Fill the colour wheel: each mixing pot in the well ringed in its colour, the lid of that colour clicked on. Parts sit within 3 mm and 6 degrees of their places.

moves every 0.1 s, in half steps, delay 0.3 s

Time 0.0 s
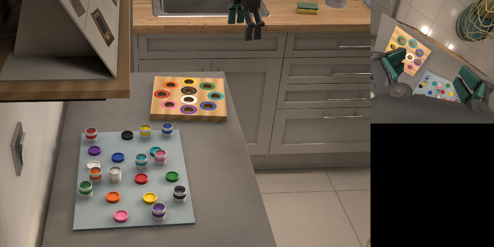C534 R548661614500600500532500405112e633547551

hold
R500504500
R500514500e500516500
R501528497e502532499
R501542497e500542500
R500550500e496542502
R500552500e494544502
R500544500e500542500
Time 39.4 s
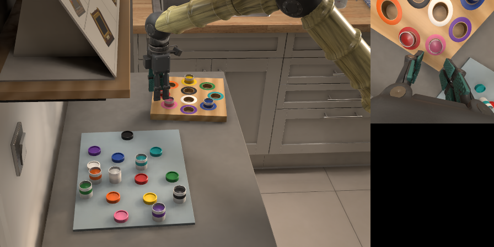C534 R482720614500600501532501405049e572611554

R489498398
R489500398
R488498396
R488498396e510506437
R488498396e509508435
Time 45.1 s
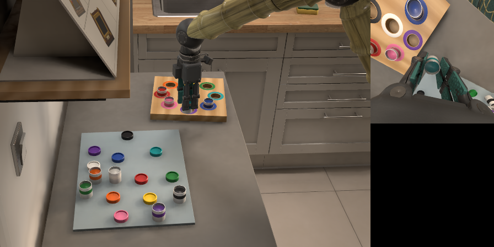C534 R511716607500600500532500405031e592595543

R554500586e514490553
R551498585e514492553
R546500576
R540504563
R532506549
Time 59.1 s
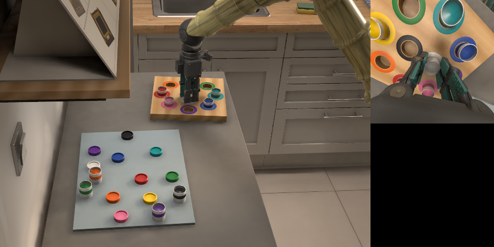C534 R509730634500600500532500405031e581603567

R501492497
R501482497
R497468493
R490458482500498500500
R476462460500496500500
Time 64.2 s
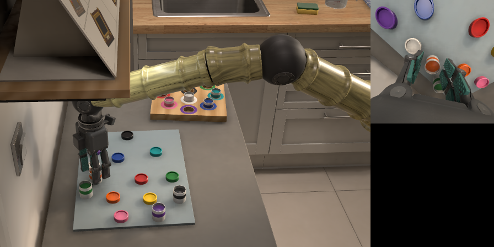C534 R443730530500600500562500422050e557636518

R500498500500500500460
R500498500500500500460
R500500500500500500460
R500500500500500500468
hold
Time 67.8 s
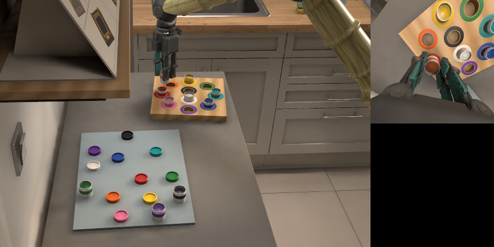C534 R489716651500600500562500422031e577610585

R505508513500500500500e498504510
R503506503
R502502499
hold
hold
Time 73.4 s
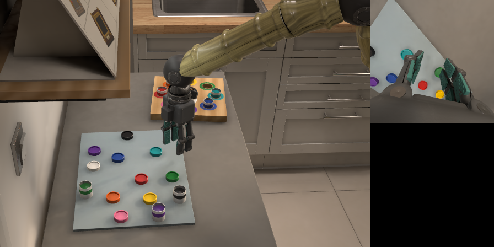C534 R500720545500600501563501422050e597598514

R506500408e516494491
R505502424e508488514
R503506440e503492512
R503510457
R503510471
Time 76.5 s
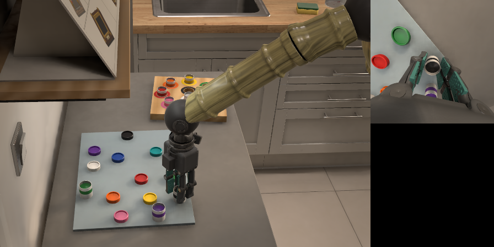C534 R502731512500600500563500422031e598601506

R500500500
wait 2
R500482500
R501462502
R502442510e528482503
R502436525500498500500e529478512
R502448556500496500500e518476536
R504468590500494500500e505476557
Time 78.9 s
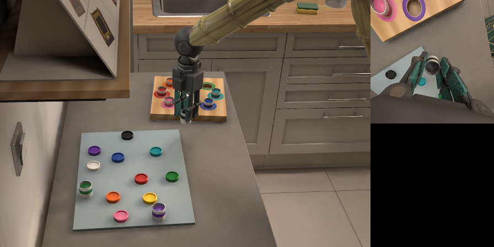C534 R506716591500600499577500436031e599590560

R507500603501492502500e499510564
R505500604500492500500e499514564
R505498604502492499500
R506500600503494501500
R505500589501494502500
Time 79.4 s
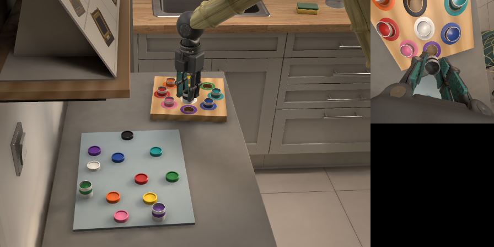C534 R508716620500600499582500442031e599593580

R504502575500494500500
R502506560502496499500
R503510542
R502510525501498502500
R503508512
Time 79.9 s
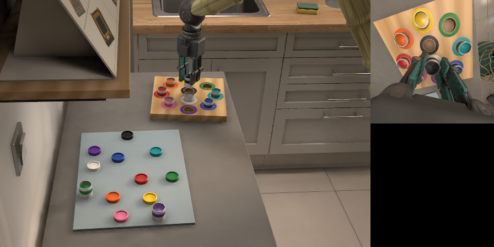C534 R509717644500600499585500447031e599598595

R502504504
R500502500502500499500
hold
hold
hold
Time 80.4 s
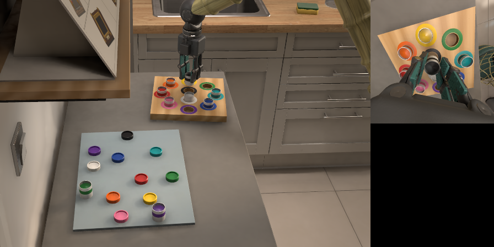C534 R509719650499600500585501448031e599599598

hold
hold
hold
R501498497
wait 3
R499510498
R499522498
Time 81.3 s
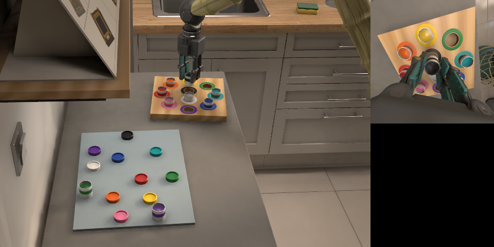C534 R509719650500600500585500448031e599599598

R500528500
R500528500
R502522499e487508501
R501518497e489506500
R501516497e493506503
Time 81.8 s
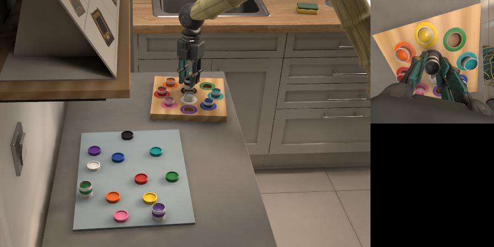C534 R509725650500600500585500448031e596601599

R502516499e493506503
R502514499
R500508500
hold
R502500499
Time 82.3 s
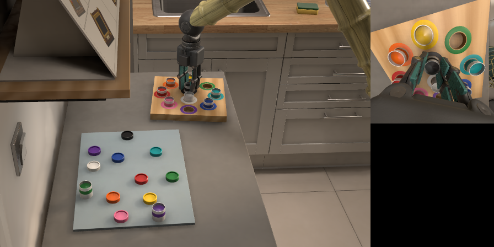C534 R509730650500600500585500448031e594603600

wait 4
R499500498500500500519
R499498498
hold
hold
hold
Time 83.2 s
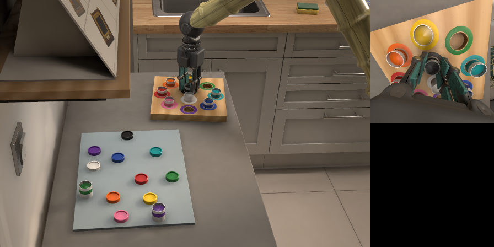C534 R509730650500600500585501448031e594603600

hold
hold
hold
R502496499
R502488499
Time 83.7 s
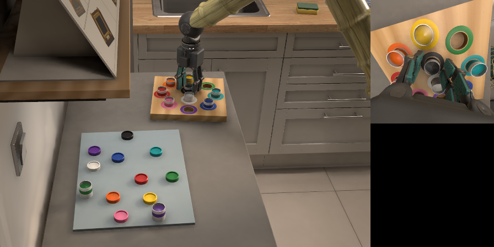C534 R509730650500600500585500448050e594603600

R499476494
R494462487
R484458468500504500500
R471462443500510500500
R459476420500512500500
R454488407500514500500
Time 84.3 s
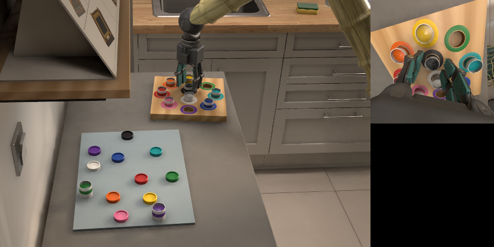C534 R508724648499600500585501448050e596601596

R451496401500514500500e464502426
R451498399500514500500e463506424
R451498401500514500500e466508432
R449498402498514501500e469510433
R449498400498514501500e469514433
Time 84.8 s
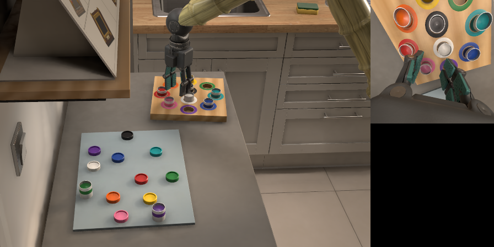C534 R496720625500600501578501438050e588600578

R451500401500514500500
R450500399500516500500
R449498402498516501500
R449498402498514501500
R449500402498514501500
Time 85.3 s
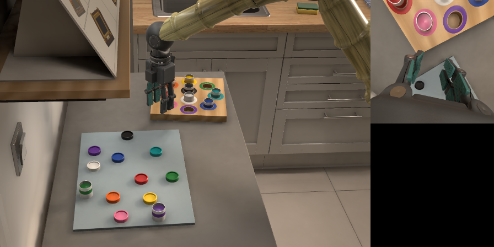C534 R482720598500600501569500428050e579604559

R449500402501514502500e475528430
R451498401501514502500e476530430
R450498399498514501500e476532439
R452500403498514501500
R450502404500514500500
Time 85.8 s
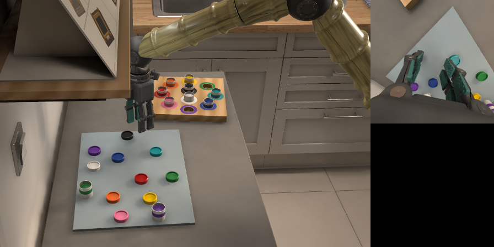C534 R468720571500600501558501419050e572611541

R449500400500516500500
R449498400499516503500
R449498402499514503500
R454500407500514500500
R455502410500512500500
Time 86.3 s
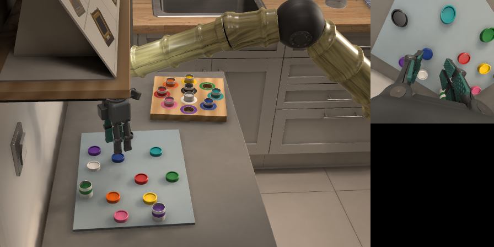C534 R454720544501600501546500411050e565622526

R460504421498510501500e476550465
R466504436499510503500e481544471
R475508452499508503500e484534483
R484510468
R491510480498502501500
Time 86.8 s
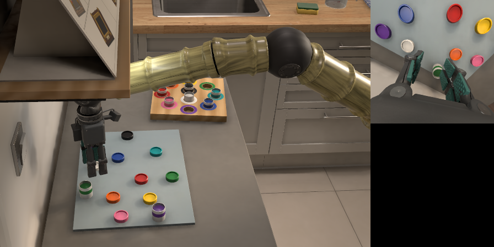C534 R442720521501600501535500407050e558636516

R496508491500502500500
R498504496
hold
hold
hold
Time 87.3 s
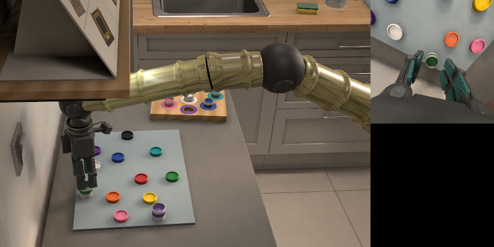C534 R439723514500600501532501405050e556640514

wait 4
R501498502
hold
hold
hold
R500510500
R501522502
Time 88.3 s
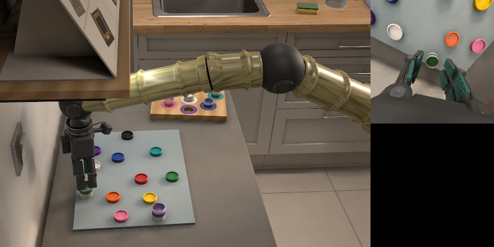C534 R439723515500600501532500405050e556640514

R501528502
R503526501
R502522499
R502516499
R500508500
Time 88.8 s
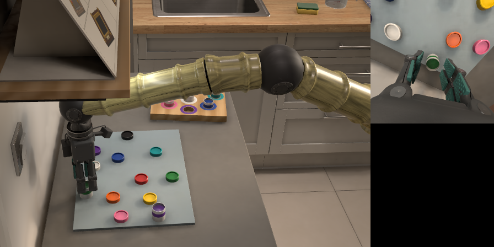C534 R439727515500600501532500405050e556641514

R500502500
R502498499500500500460
R502498499500500500460
R500498500500500500460
R500500500500500500468
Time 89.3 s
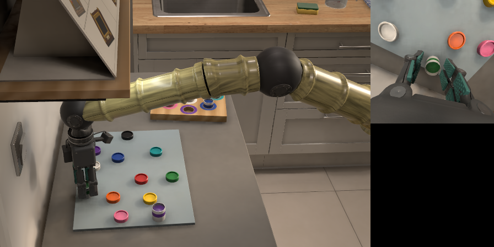C534 R439731515500600501532500405050e555642514

hold
hold
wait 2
R500482500
R503462503
R512442517
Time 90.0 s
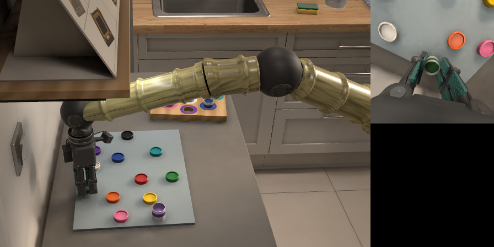C534 R439730515500600501532501405032e555642514

R523436534
R537446560e533442516
R548466582e537438521
R555484592e536440528
R558494595e533446532
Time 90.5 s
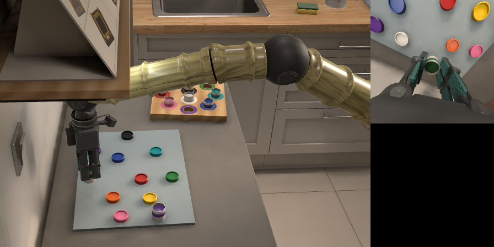C534 R444717523500600500532500405032e561632517

R558498595e532450534
R557498593e530454535
R557498593e527458538
R557498593e528462540
R557498593e526464541
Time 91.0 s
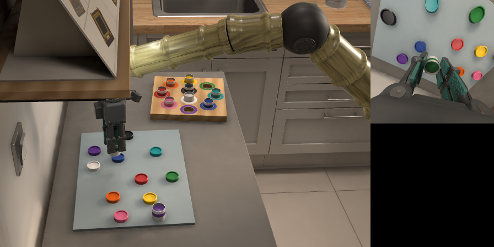C534 R459716548500600500532500405032e570617526

R555498594e525466544
R557498593e524468546
R557498593e524472546
R558498595e525474548
R557498593e523476549
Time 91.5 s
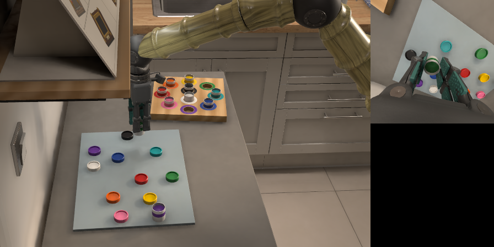C534 R474716573500600500532500405032e577606538

R557498593e524478551
R555498594e524480551
R557500593e522482551
R557498593e522482551
R557498593e525486553
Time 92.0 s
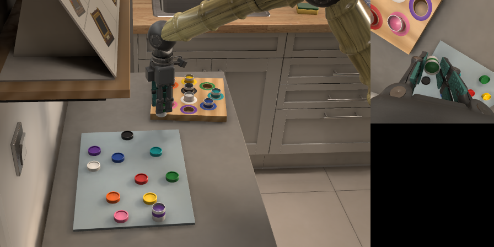C534 R491716602500600500532500405032e584600553

R557498593e523488553
R557498593e525490554
R556498591e524492555
R556498591e524494555
R556498591e523494553
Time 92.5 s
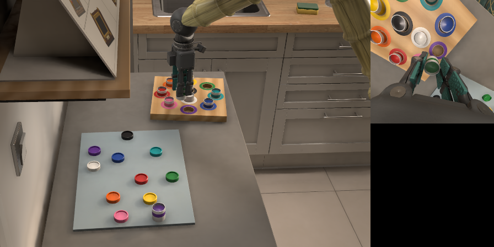C534 R505716625500600500532500405032e591596568

R553500588e522498551
R550500581e520500548
R542502567e515502539
R534506553e510502533
R522510536e504504524
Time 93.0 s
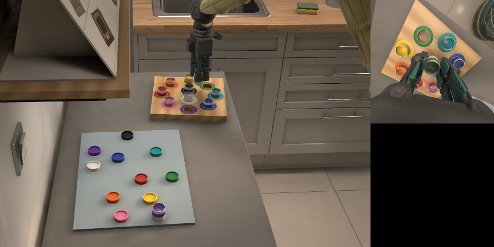C534 R520716649500600500532500405032e598594583

R515510524e501504517
R509508511e499504509
R503506503e499504503
Re497502499
hold
